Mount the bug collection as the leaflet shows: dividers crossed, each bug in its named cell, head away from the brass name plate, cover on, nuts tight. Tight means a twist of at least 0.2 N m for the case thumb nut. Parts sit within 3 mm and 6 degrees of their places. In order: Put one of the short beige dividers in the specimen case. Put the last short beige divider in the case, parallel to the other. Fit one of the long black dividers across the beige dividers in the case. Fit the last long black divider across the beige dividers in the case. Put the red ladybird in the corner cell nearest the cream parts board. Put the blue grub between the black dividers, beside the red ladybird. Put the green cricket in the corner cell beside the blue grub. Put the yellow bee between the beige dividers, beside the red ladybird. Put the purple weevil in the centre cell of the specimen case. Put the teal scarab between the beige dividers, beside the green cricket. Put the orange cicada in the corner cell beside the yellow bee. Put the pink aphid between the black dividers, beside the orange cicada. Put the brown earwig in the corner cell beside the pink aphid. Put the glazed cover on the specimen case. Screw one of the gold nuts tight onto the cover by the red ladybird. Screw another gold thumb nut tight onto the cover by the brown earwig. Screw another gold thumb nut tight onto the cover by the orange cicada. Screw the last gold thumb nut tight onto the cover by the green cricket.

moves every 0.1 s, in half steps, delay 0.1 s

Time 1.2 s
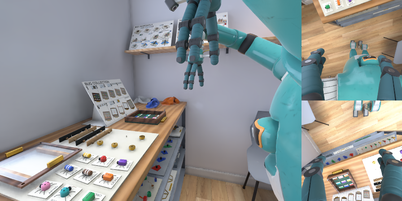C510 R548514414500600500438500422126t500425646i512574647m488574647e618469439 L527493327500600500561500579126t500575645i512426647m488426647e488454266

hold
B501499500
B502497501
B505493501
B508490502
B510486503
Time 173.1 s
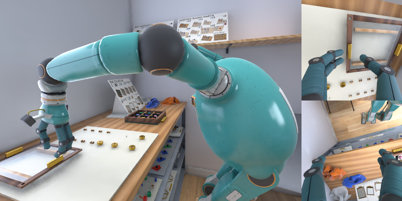C510 R580514546500600501448501414126t500425646i512574647m488574647e647485560 L424554356481598507407480532040t500529645i512472646m488472646e505489326

L498538502
L498544502t500495500i500505500m500505500
L498538500t500496500i500505500m500505500
L500522500500500502500t500496500m500505500
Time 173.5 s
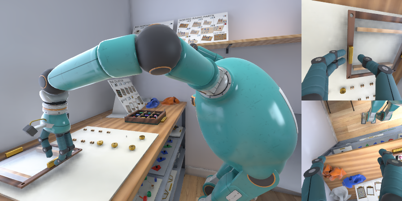C510 R580514546500600501448501414126t500425646i512574647m488574647e647485560 L424562356481598507407480532028t500522645i512478646m488478646e504489327

Lt500496500i500505500m500505500
Lt500496500i500505500m500505500
Lt500496500m500505500
Lt500496500i500505500m500505500
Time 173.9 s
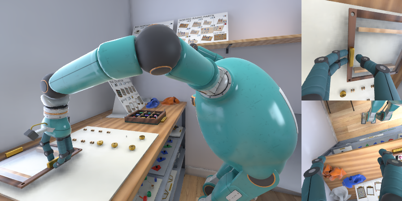C510 R580514546500600501448501414126t500425646i512574647m488574647e647485560 L424564356480598506408479532017t500518645i512484646m488484647e504489327

Lt500496500i500505500m500505500
Lt500496500i500505500m500505500
Lt500496500i500505500m500505500
Lt500499500i500501500m500501500
Lt500488495i500509496m500509496
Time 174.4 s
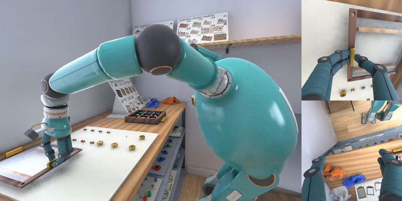C510 R580514546500600501448501414126t500425646i512574647m488574647e647485560 L424564356480598507408479532009t500514646i512488647m488488647e504489327

Lt500477487i500518491m500518490
Lt500470481i500524487m500525487
hold
Lt500471482i500524487
L500494500t500472483m500525487
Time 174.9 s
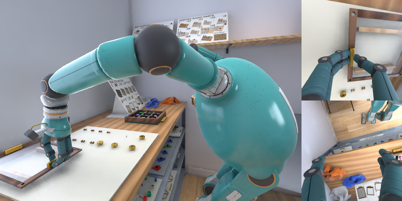C510 R580514546500600501448501415126t500425646i512574647m488574647e647485560 L424564356481598506408480532005t500511644i512489646m488489646e504489327

L500488500i500525487
L500478500
L500470500
L500468500
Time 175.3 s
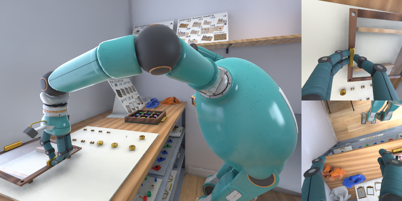C510 R580514546500600501448501415126t500425646i512574647m488574647e647485560 L424562356481598506408480532005t500511644i512489646m488489646e504489327

L500472500
L500484500
L500494500
L500498500
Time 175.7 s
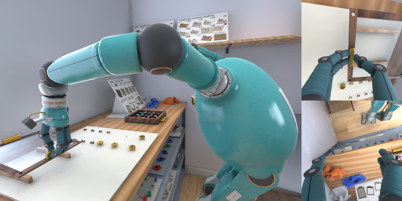C510 R580514546500600501448501415126t500425646i512574647m488574647e647485560 L424556356481598506407480532005t500511644i512489646m488489646e505489327

hold
L500496502
L502482504
L507464509
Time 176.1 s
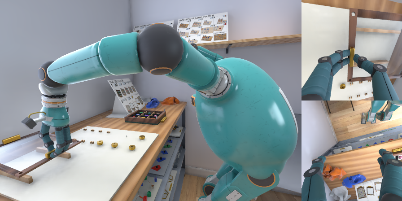C510 R580514546500600501448501415126t500425646i512574647m488574647e647485560 L424556356481598506407480532005t500511644i512489646m488489646e505489327

L519456526
L533460547
L547472566
L556484579500500500500
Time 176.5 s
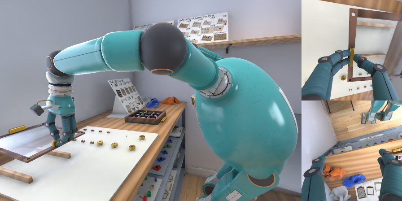C510 R580514546500600501448501415126t500425646i512574647m488574647e647485560 L428548362480598506408479532005t500511644i512489646m488489646e507489325

L561492586
L563498588
L563500588500500498500
L561498588
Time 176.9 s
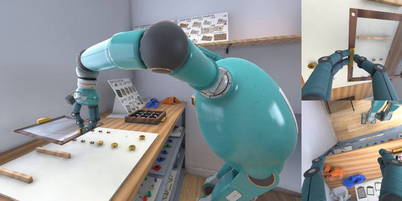C510 R580514546500600501448501415126t500425646i512574647m488574647e647485560 L441546380480598506407479532005t500511644i512489646m488489646e507488325

L561498586
L563500586
L563500586t500473484i500525486
L561498588502500498500
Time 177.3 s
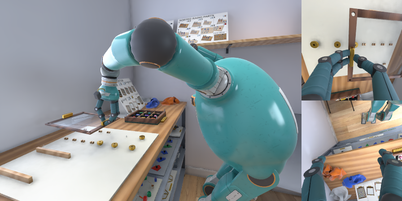C510 R580514546500600501448501414126t500425646i512574647m488574647e647485560 L454546399481598505407480532005t500511644i512489646m488489646e501485331

L561498588e459468554
L561498588e458466562
L561498586e457470573
L563500586500500498500e458468581
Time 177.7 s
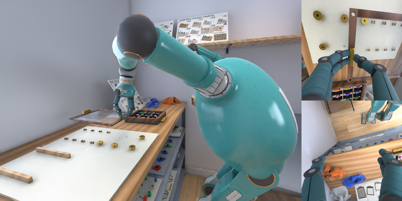C510 R580514546500600501448501415126t500425646i512574647m488574647e647485560 L468546418482598505407481532005t500511644i512489646m488489646e492479342

L561498586e461468592
L561498586e467468596
L563500588e472470601
L563498588e481470606
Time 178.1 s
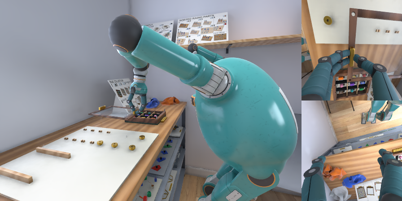C510 R580514546500600501448501414126t500425646i512574647m488574647e647485560 L481546437483598505407482532005t500511644i512489646m488489646e483472362

L561498586e489472610
L561498586500502498500e497476611
L561498588e503482608
L561500588e511488609
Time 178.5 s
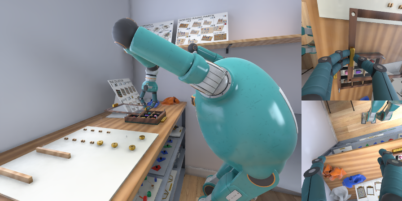C510 R580514546500600501448501415126t500425646i512574647m488574647e647485560 L495546457484599505407483532005t500511644i512489646m488489646e481466387

L561502586e519490607
L560506582e524496604
L551518571502500500500e523504588
L540530556e519512572
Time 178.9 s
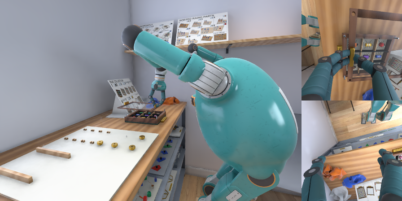C510 R580514546500600501448501415126t500425646i512574647m488574647e647485560 L508547476484599504407484533005t500511644i512489646m488489646e484464411

L521534532
L509528513
L502518504
hold
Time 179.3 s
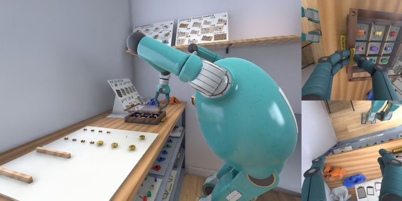C510 R580514546500600501448501414126t500425646i512574647m488574647e647485560 L514554484485599505407484533005t500511644i512489646m488489646e487467422

hold
hold
L500500500
L500504500500500500500
L500508500
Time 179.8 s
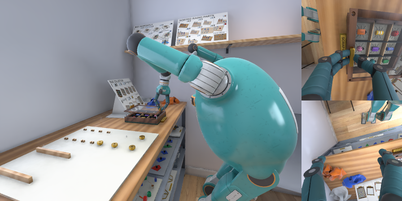C510 R580514546500600501448501414126t500425646i512574647m488574647e647485560 L514555484485599505407484533005t500511644i512489646m488489646e486468422

L500506500
L502506500
L502506500t500474485i500526486m500526486
L500508500
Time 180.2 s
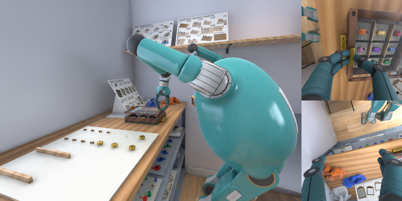C510 R580514546500600501448501415126t500425646i512574647m488574647e647485560 L514556484486599505407485532005t500511644i512489646m488489646e486469423

L498508500
L500508500
L500508500
L498508500500500500500
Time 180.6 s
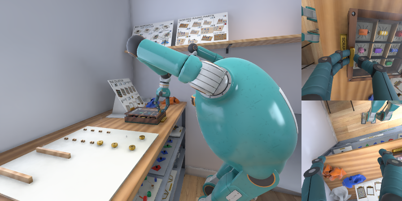C510 R580514546500600501448501415126t500425646i512574647m488574647e647485560 L514558484486599505407485533005t500511644i512489646m488489646e486470424

L498508502500500498500
L498508502500498498500
L498508500
L498508500500500500500
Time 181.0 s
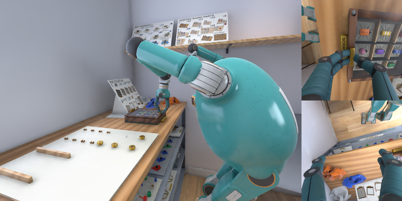C510 R580514546500600501448501414126t500425646i512574647m488574647e647485560 L514560484487599504406487532005t500511644i512489646m488489646e485472424

L500506500
L500498500
hold
hold
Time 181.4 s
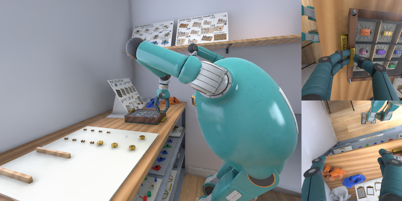C510 R580514546500600501448501414126t500425646i512574647m488574647e647485560 L514561484488599504406487532005t500511644i512489646m488489646e485472424

hold
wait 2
L498500500500500500500t500481491i500519491m500519491
L498498500t500494498i500506498m500506498
Lt500501500i500499500m500499500
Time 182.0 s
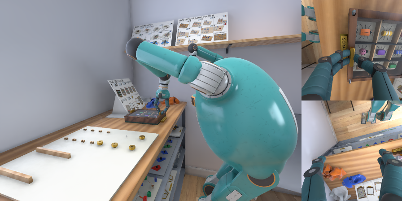C510 R580514546500600501448501415126t500425646i512574647m488574647e647485560 L514561484489599504406488532005t500511644i512489646m488489646e485472424

L500496500t500502500i500498500m500498500
L500494500t500503500i500497500m500497500
L500490500t500504500i500495500m500495500
L500480496t500511500i500489499m500489499
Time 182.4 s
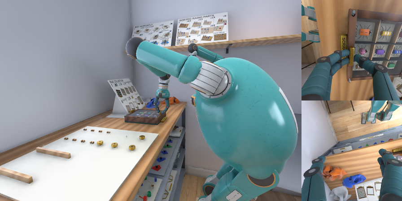C510 R580514546500600501448501414126t500425646i512574647m488574647e647485560 L514560484488599504406487532011t500514645i512486647m488486647e485472424

L497466490i500490500m500490500
L491458475m500493500
L485458455500502498500t500503500
L477468432500504496500
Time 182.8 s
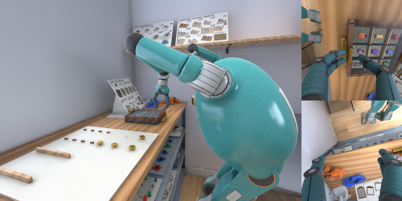C510 R580514546500600501448501414126t500425646i512574647m488574647e647485560 L513553480488599504406487532031t500524645i512476647m488476647e484468419

L469480413498502496500
L466492403498502496500e483498395
L464498403498504496500e489502389
L464500403497504494500e494512384
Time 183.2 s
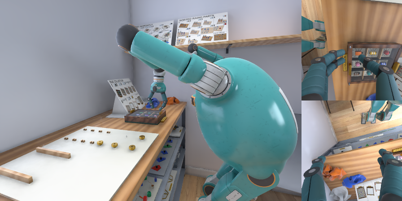C510 R580514546500600501448501414126t500425646i512574647m488574647e647485560 L506549461491600504407490535032t500525645i512476647m488476647e480467398

L466500401e502518381
L466500401498502496500e512522380
L466500401498504496500e522526381
L466500401496504496500e530530382
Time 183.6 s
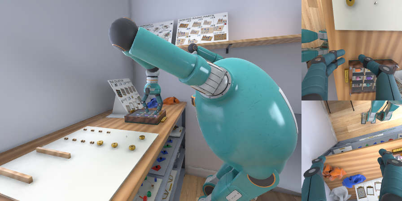C510 R580514546500600501448500415126t500425646i512574647m488574647e647485560 L499549439495600503407494537032t500525645i512476647m488476647e481470372

L464502403496502496500e539536388
L466510405498502496500e550538393
L469520413498504496500
L475532432
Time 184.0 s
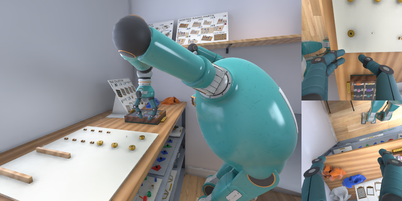C510 R580514546500600501448501414126t500425646i512574647m488574647e647485560 L491550418498600502408497539032t500525645i512476647m488476647e490478346

L481544454498502498500
L489542475498502498500
L495534490498500498500
L500518498
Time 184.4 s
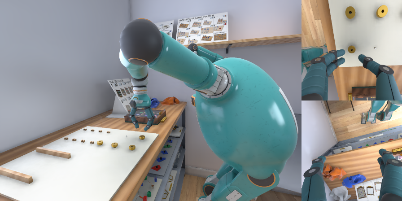C510 R580514546500600501448501415126t500425646i512574647m488574647e647485560 L488559409500600501409500541032t500525645i512476647m488476647e496483336

hold
L500500500
hold
L498504500
L498518500
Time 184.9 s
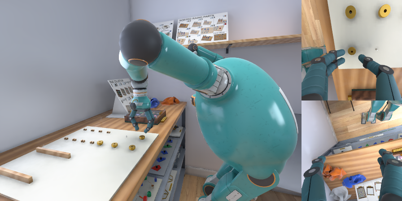C510 R580514546500600501448501415126t500425646i512574647m488574647e647485560 L488560409500600500409500541032t500525645i512476647m488476647e495484337

L496534500
L496540500
L498536500
L500522500
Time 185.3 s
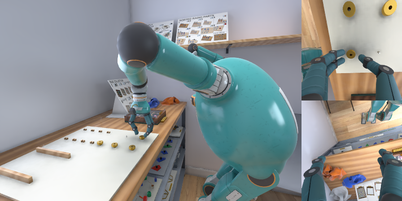C510 R580514546500600501448501414126t500425646i512574647m488574647e647485560 L488566409500600500409500541032t500525645i512476647m488476647e493485338

hold
hold
hold
Lt500496501i500505500m500505500
L500500500500498500500
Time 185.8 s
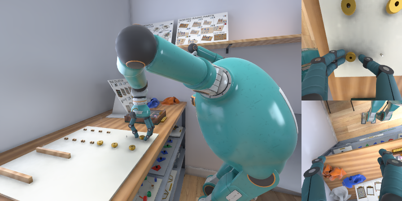C510 R580514546500600501448501414126t500425646i512574647m488574647e647485560 L488569409500600500409500541032t500525645i512476647m488476647e493485339

Lt500496500i500505500m500505500
L500500500500502500500t500495500i500505500m500505500
Lt500494500i500505500m500505500
Li500505500m500505500
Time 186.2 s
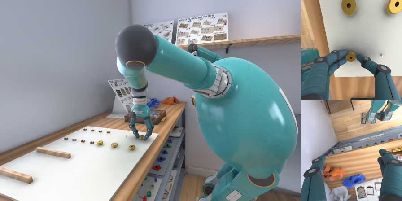C510 R580514546500600501448501414126t500425646i512574647m488574647e647485560 L488569409500600500408500540024t500521646i512481647m488480647e493485339

L498496500t500497499i500503499m500503499
L498490500t500492496i500507497m500507497
L500482500t500486493i500511495m500511495
L500474500t500485493i500512495m500512495
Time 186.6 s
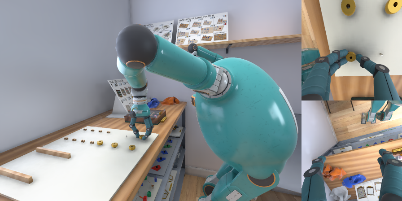C510 R580514546500600501448501415126t500425646i512574647m488574647e647485560 L487568409500600500409500541018t500518646i512483647m488483647e493485339

L500472500i500512496m500511496
L500476500
L502486500t500486495
hold
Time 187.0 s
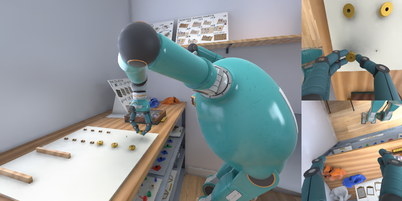C510 R580514546500600501448501415126t500425646i512574647m488574647e647485560 L487563409500600500409500541016t500517645i512483646m488484646e494484337

hold
hold
L498480502500492500500
L495460509500484500500
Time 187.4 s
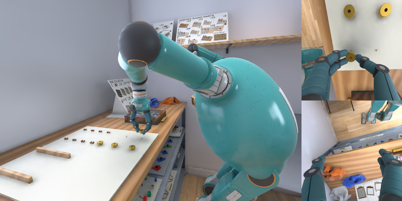C510 R580514546500600501448501415126t500425646i512574647m488574647e647485560 L488562409500600500409500541016t500517645i512483647m488484646e495484337

L488448523498470500500
L480448544498458500500e474472541
L469460569500446500500e461464568
L459474589498438500500
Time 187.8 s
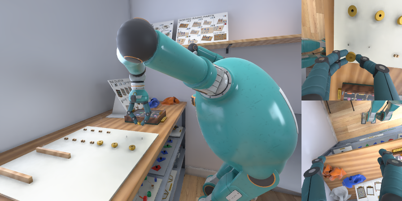C510 R580514546500600501448501415126t500425646i512574647m488574647e647485560 L485552414500600500402500520016t500517645i512483647m488484646e492481341

L453488597498436498500
L454496601500434500500
L454500601500434500500
L452500601500434500500
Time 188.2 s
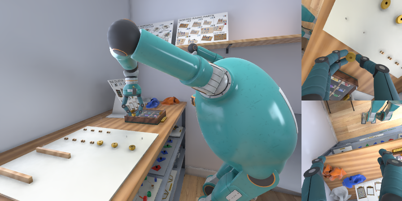C510 R580514546500600501448501415126t500425646i512574647m488574647e647485560 L475548435501600498404500473016t500517645i512483647m488484646e482475363

L452500601500434500500e480492604
L454500601500434500500e488494604
L454500601500434500500e494500603
L453504597500434500500
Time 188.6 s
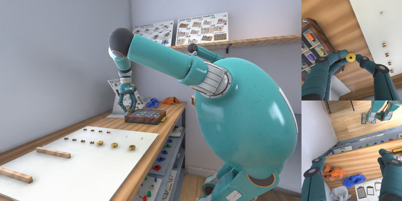C510 R580514546500600501448501414126t500425646i512574647m488574647e647485560 L465549457502600498429500430016t500517645i512483647m488484646e477473386

L456514587502440500500
L465524572502448500500
L477530547500464502500
L488528521500480502500
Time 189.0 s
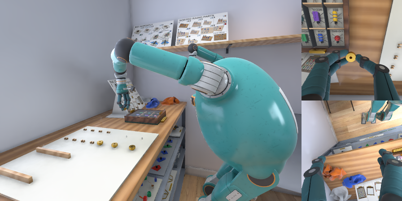C510 R580514546500600501448501414126t500425646i512574647m488574647e647485560 L456552476504600499467500406016t500517645i512483647m488484646e477477407

L495518507502490500500
hold
hold
hold
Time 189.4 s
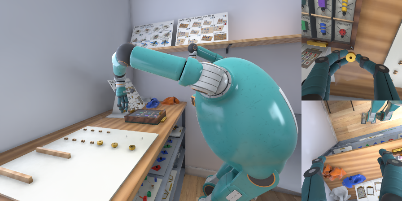C510 R580514546500600501448501414126t500425646i512574647m488574647e647485560 L454556479503600499477500403016t500517645i512483647m488484646e477480411

L504500498
L508502497
L510504497
L510504497
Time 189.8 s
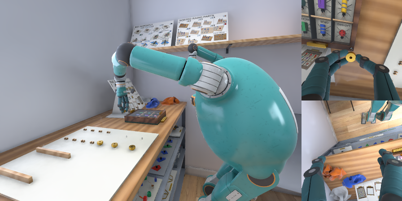C510 R580514546500600501448501414126t500425646i512574647m488574647e647485560 L455556479503600500476500403016t500517645i512483647m488484646e476480410

L510504497
L510502497
L508504497
L504504500
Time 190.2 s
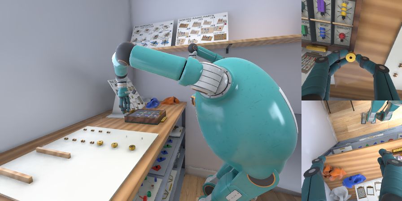C510 R580514546500600501448501415126t500425646i512574647m488574647e647485560 L457557478503600500476500403016t500517645i512483647m488484646e476479409

L500508500
L500510500
L500510500
L500510500
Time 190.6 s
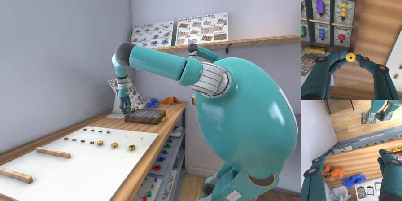C510 R580514546500600501448501415126t500425646i512574647m488574647e647485560 L458558478503600500476500403016t500517645i512483647m488484646e476480409

L500508500
L500504500
L500502500i500513495m500510497
L500504500
